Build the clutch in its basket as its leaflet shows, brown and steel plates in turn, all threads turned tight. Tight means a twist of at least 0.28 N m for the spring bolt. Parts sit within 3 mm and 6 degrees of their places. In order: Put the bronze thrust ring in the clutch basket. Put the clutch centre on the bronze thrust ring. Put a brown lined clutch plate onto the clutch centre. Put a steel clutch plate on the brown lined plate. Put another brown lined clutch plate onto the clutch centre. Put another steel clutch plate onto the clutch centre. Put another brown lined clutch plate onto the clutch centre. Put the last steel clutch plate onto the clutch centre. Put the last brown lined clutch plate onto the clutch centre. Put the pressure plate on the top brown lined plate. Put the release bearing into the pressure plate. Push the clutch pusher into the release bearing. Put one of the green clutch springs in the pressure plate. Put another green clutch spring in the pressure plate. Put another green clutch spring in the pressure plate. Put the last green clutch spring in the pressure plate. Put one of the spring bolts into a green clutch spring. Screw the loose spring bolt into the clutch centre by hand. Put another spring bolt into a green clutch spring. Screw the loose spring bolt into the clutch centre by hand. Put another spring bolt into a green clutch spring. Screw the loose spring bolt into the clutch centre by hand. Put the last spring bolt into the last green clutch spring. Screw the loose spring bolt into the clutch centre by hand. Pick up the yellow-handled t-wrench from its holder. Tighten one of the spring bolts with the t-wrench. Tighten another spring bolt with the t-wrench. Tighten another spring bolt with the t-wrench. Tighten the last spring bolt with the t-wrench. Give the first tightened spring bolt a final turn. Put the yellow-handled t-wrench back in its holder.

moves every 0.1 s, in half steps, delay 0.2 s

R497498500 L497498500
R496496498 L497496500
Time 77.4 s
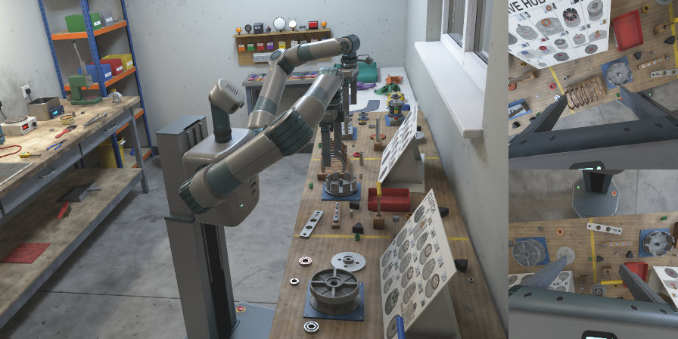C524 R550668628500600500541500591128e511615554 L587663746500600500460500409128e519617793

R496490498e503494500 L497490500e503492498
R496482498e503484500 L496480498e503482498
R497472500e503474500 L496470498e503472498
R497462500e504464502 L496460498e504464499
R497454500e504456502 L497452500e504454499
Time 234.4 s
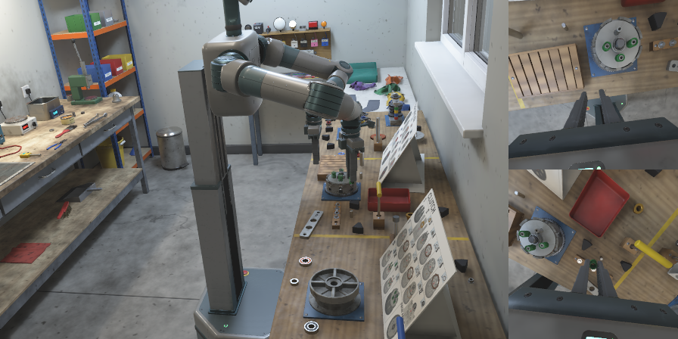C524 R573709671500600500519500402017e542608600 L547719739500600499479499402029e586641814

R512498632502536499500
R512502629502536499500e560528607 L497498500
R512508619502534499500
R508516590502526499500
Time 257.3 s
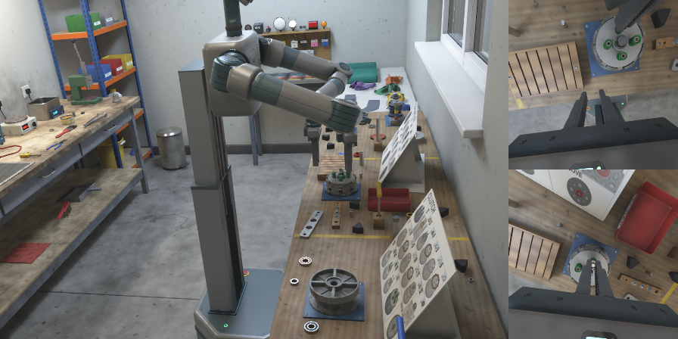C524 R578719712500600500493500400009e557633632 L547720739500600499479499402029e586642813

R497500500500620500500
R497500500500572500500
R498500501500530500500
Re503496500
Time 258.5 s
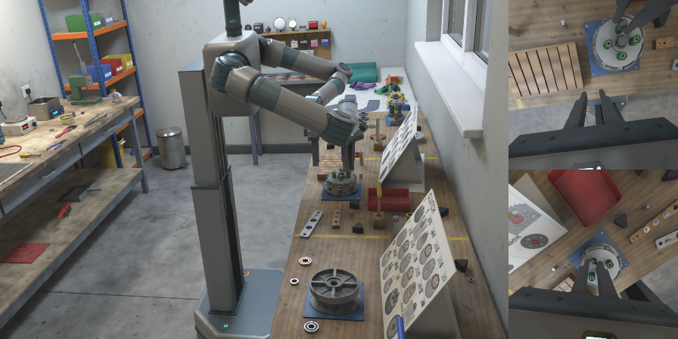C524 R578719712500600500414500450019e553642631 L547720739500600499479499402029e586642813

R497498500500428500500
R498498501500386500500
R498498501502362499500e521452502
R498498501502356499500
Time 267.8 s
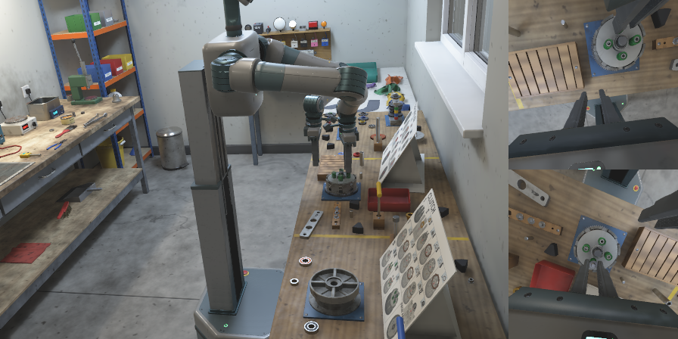C524 R577719712500600500500500600019e566608640 L547720739500600499479499402029e586642813

R497498500500500500481
hold
hold
hold
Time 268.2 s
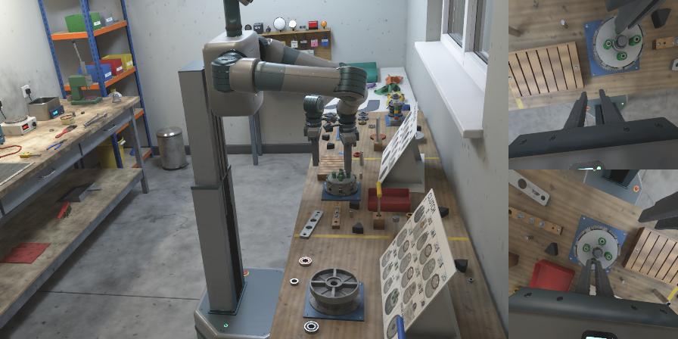C524 R577719712500600500499500600009e566608640 L547720739500600499479499402029e586642813

R497498500500526500500
R498498501500570500500
R498498501500610500500
R498498501500632500500e493528490
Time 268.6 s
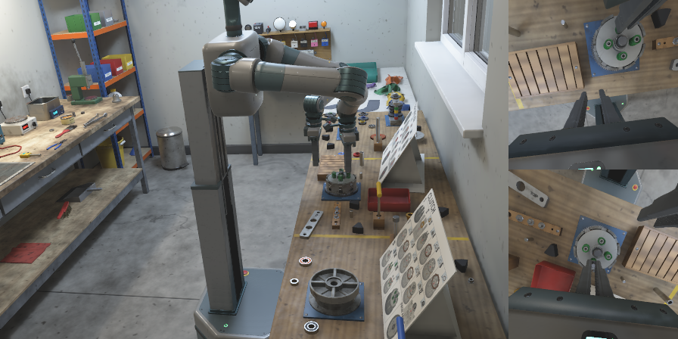C524 R577719712500600500507500600009e566608640 L547720739500600499479499402029e586642813

R498498501500638500500
R498498501500640500500
R500498503500638500500
R500498503500638500500
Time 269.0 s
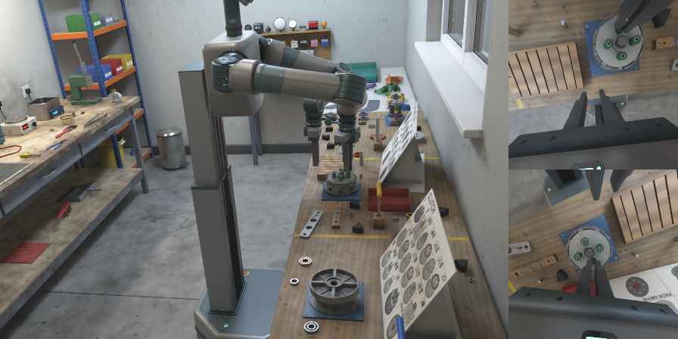C524 R577719712500600500581500558009e565614637 L547720739500600499479499402029e586642813

R498498501500638500500e489536491
R500500500500640500500
R500500500500640500500
R500500500500640500500
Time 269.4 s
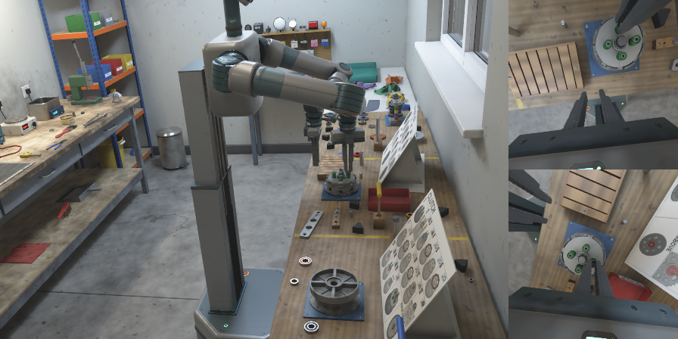C524 R578719712500600500599500489009e563620635 L547720739500600499479499402029e586642813

R500498500500638500500e486538491
R500498500500638500500
R500500500499638498500
R500500500499640498500
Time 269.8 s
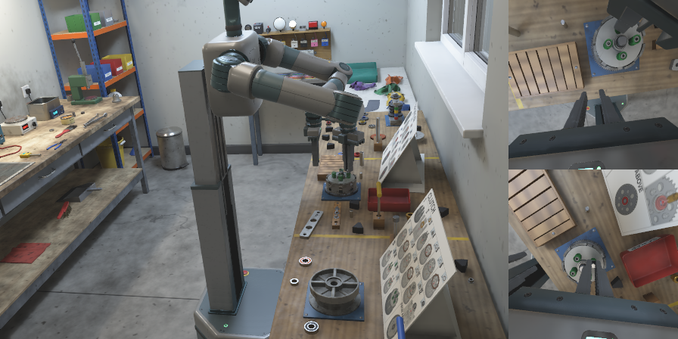C524 R578719712499600500559500419009e560626633 L547720739500600499479499402029e586642813

R499500498499640498500e483540493
R499500498502640499500
R499500498502640499500
R499500498500640500500
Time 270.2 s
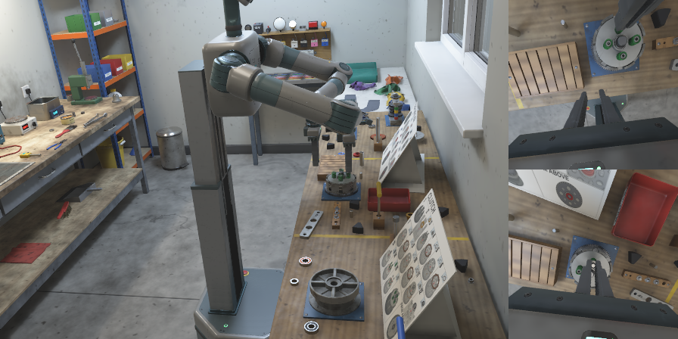C524 R578719712500600500479500402009e557633632 L547720739500600499479499402029e586642813

R499500498500614500500
R500500500499570498500
hold
hold
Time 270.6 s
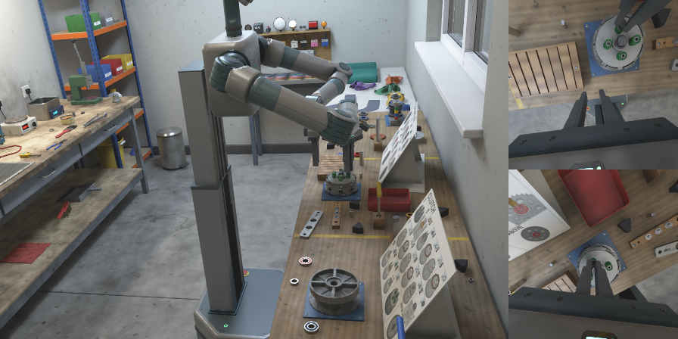C524 R578719711500600500417500444009e554641631 L547720739500600499479499402029e586642813

hold
hold
R500498500500500500510
hold
hold
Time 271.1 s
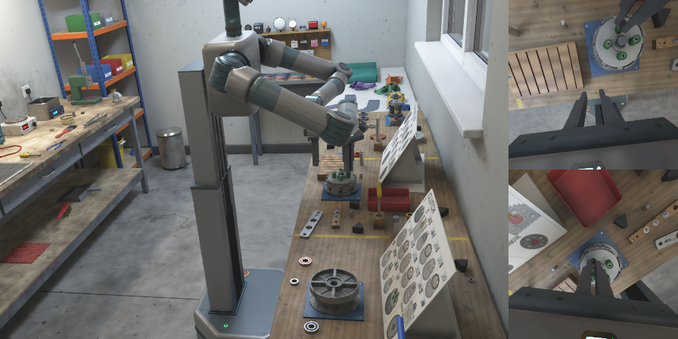C524 R578719711500600500414500450009e553642631 L547720739500600499479499402029e586642813

hold
hold
hold
R497492500
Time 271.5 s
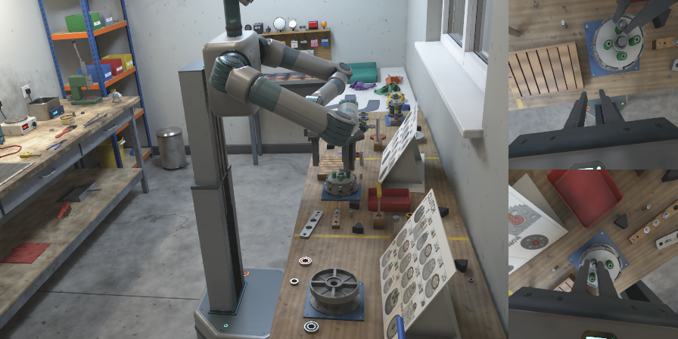C524 R578719711500600500414500450019e553642631 L547720739500600499479499402029e586642813

R497480500e508480497
R497454500500488500500e513466493
R496422498500466500500e520444490
R490420483500436500500e514436475
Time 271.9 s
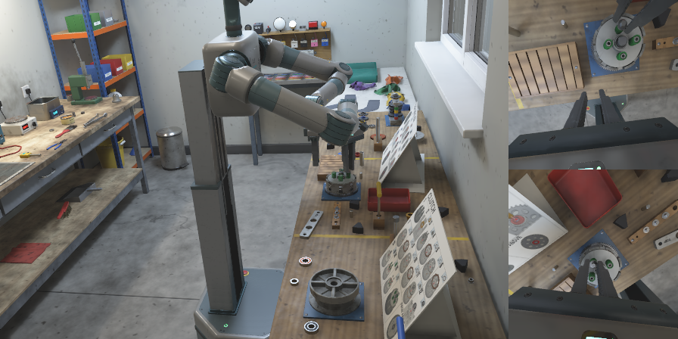C524 R578718711500600500414500450019e554642631 L547720739500600499479499402029e586642813

R478442456500410500500
R464484430500394500500
R454520410500390500500
R450544400501390502504
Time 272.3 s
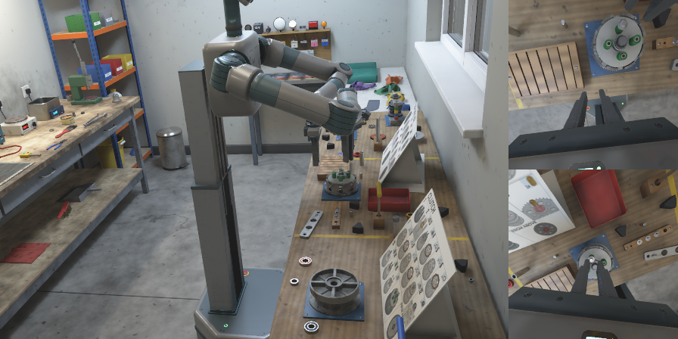C524 R577706709500600500434500425019e556631627 L547720739500600499479499402029e586642813

R449556396501392502500e441490415
R451560397501394502500e440484417
R451560397500396500500
R453562404500398500500
